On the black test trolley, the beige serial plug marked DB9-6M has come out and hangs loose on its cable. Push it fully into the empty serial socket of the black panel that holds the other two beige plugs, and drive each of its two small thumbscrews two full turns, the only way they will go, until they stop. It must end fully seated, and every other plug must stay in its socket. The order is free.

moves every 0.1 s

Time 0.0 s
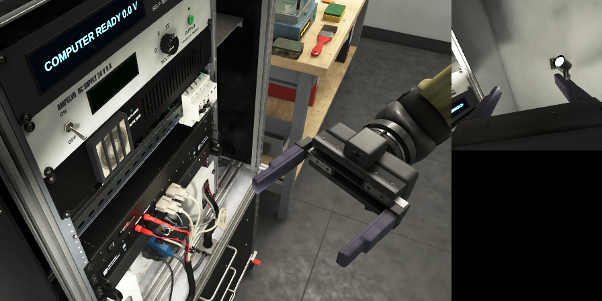C543 R517589315424507436564500423110e591518320

R500500500500500500460
R499506503502501498460
R497517509505503495460
R495529517509505491500
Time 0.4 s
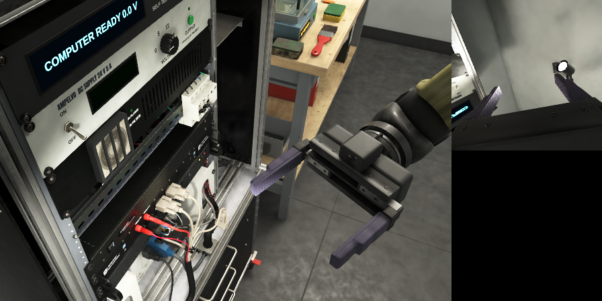C543 R517594317422515439562500421108e591519320

R494539524512507487500
R495545531513509485460
R498547536513510485474
R500548538512511485500
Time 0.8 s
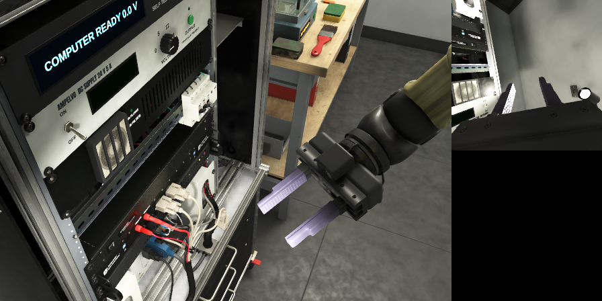C543 R515614332422542454551503414050e587521324

R501547539511512486500
R502546540508513487500
R503546540505514487500
R503546539503515489500e476519519
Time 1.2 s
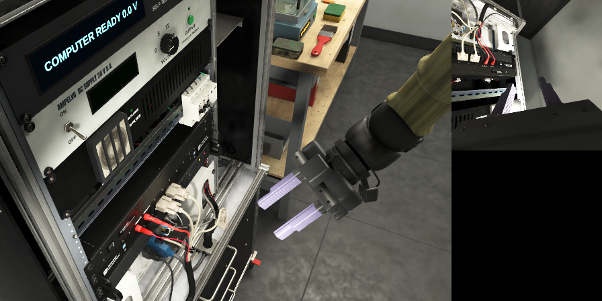C543 R517635349425561475534503406050e579527332

R503546538500516491500e473523521
R501547536497518492500
R498547536495520494500
R495545536493521497500
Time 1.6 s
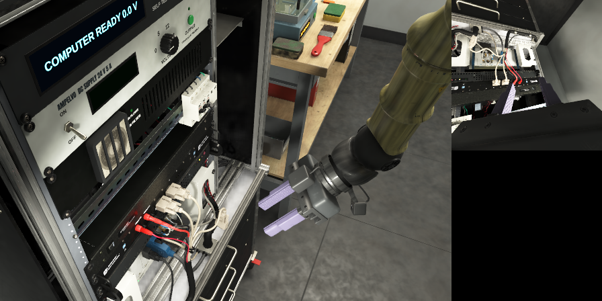C543 R517655365427568491507495400050e568539343

R492544536492522499500
R491543537492522499500
R491542538493522499500
R491542538494522500500
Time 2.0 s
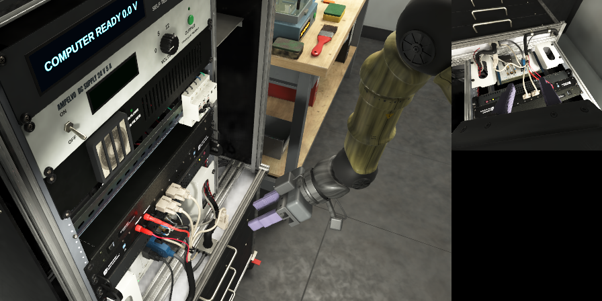C543 R514675382428569507474483405050e560556355

R491542538494522500500
R492541537495521499500
R493538534496518499500e486536510
R495532528496515499500
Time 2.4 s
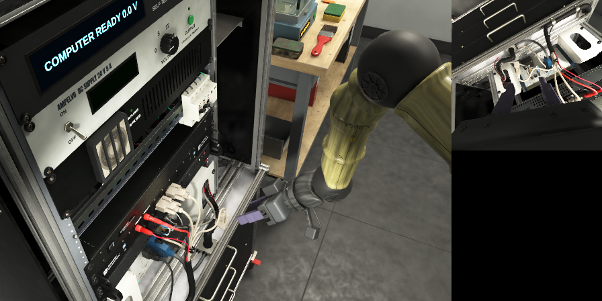C543 R512693397433571522448477418050e554573363

R497523520497511499500
R498513512499507499500
R499505504
hold
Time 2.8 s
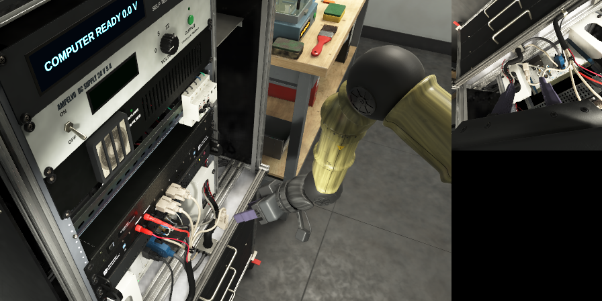C543 R511698401436572526441476423050e553580364

hold
hold
hold
R494508502500499500500
R489517503
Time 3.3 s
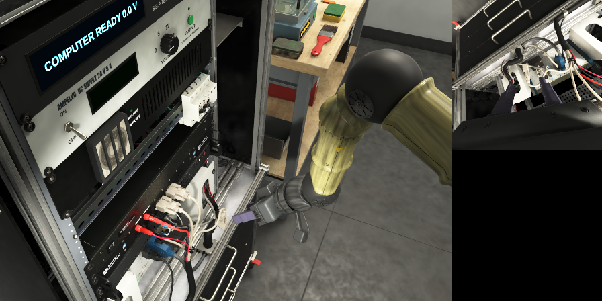C543 R509700402436572526442476422050e552581365

R486520504500499499500
R486518504500499499488
R486517504
R487516505500500500480
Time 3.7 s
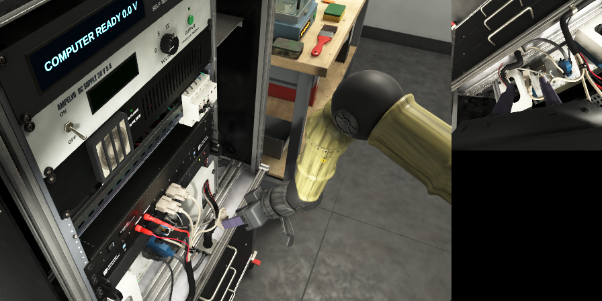C543 R503709405437573525442477422050e550590366

R489514504
R488514503
R487512503
R489509503
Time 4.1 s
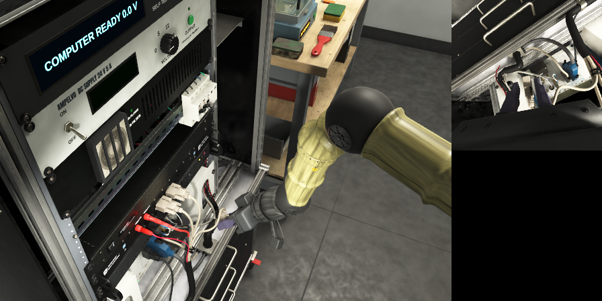C543 R498715406436573525442476422030e549597366

R495504500
R499500500500501500470
R501500502
R502500502
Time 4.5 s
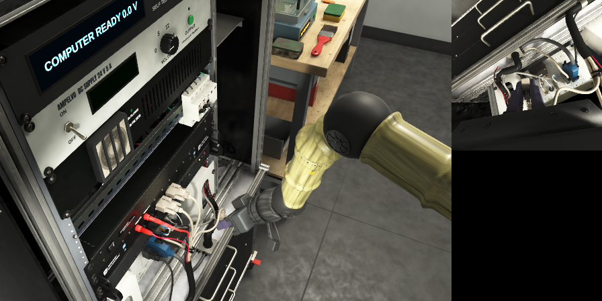C543 R497716406437573525442476422014e548599366

R502500501
hold
R500500501
hold
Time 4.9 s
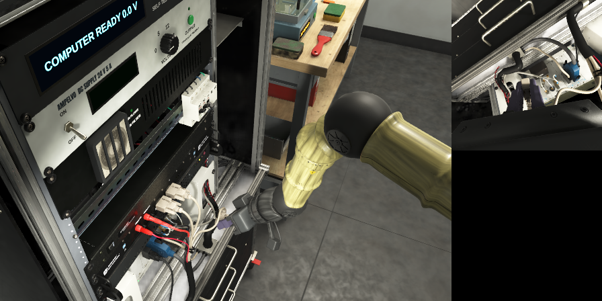C543 R497716407437573525442476422014e548599366

hold
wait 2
R500499499
R500499498
hold
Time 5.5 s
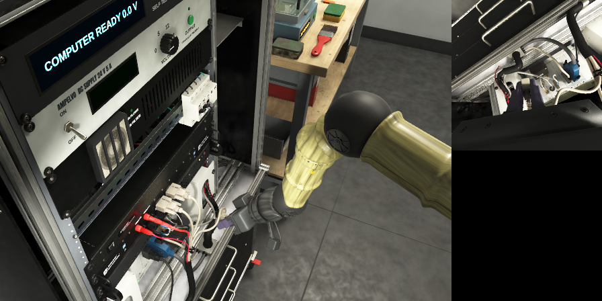C543 R497716406437573525442476422014e548599366

hold
R500500500
hold
R500499500501500500500
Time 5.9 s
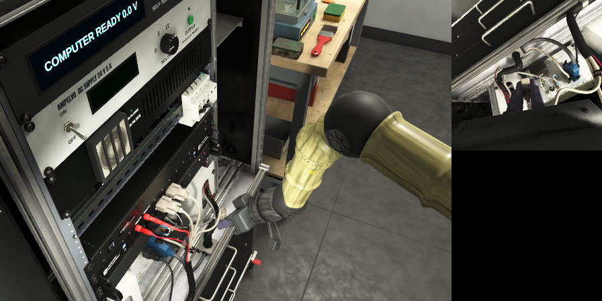C543 R497716406437573525442476422014e548599366

R500497500505497501500
R500494500510494503500
R500493500513492504500
R500492500516490504500
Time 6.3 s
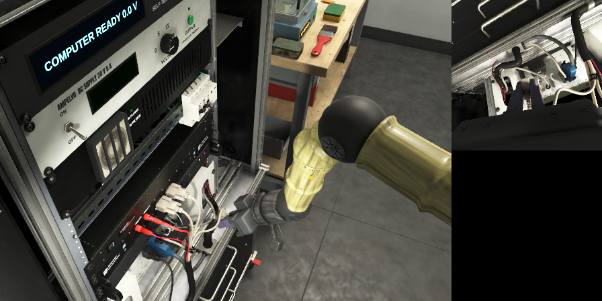C543 R497714406433569528447483417014e545600363

R500491500519489505500
R499489500521488506500e489510488
R499487501522487506500e490512489
R498487501523486506500
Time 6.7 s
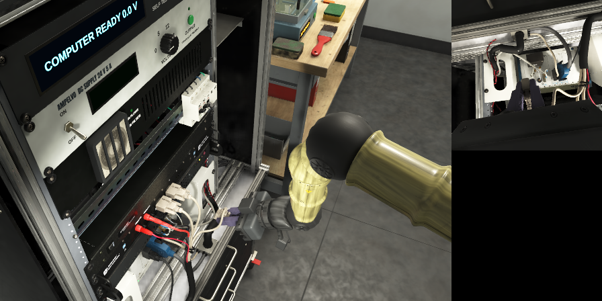C543 R497709407422553534466510406014e541604359

R497486501525484507500
R497485501526484507500
R495484500527484507500e503517504
R494484500527483507500e512511514
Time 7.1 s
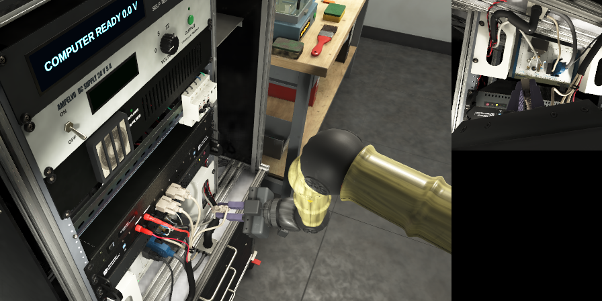C543 R495703407410532530486544411014e540611359

R494483501527483507500e514511516
R494482502527483508500e514513515
R493483501527483508500e513511512
R493484501526484507500
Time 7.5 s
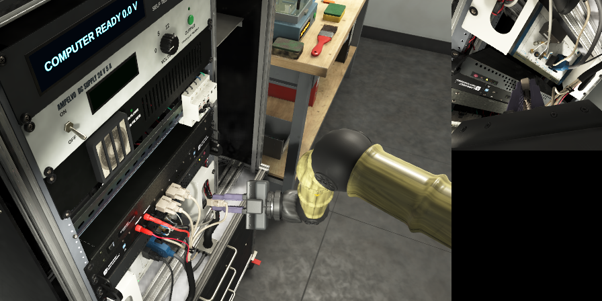C543 R492695407402513514501576435014e546616365

R492484500525485506500
R491485499524485506500e506511504
R492485500522486506500e510510509
R494487501520487506500
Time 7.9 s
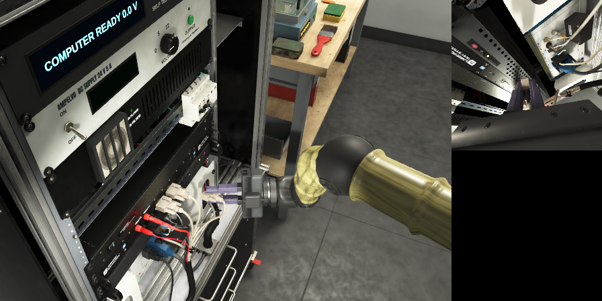C543 R488689408400503494505594467014e550621367

R493487500519488505500
R493489500517490504500
R495491500514492504500
R497493500511494503500
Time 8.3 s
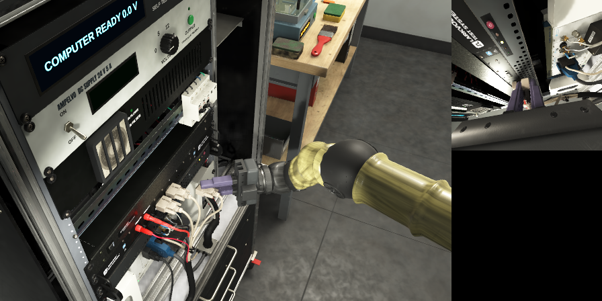C543 R485684408402500478501600494014e552625369

R498495500506496501500
hold
hold
R501500500500500500500
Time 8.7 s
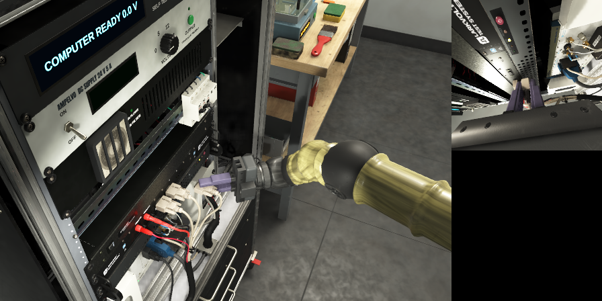C543 R485683408403500475501600499014e552626369

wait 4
R501499500
hold
hold
R501500501
hold
R501499500
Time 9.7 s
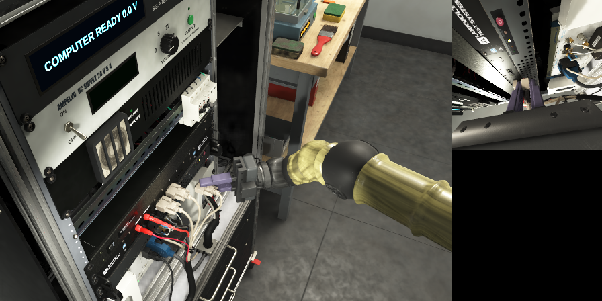C543 R485683408403500475501600499014e553626369

R499495499
R497492498501499500500
R496489498
R494488498501499500500
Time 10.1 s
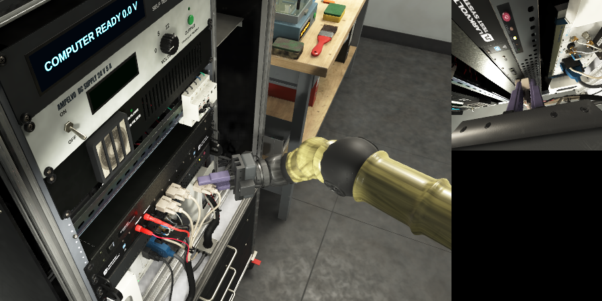C543 R484680407403501475501600500014e551623369

R491487499
R490488501500498500500
R490489502
R491490502
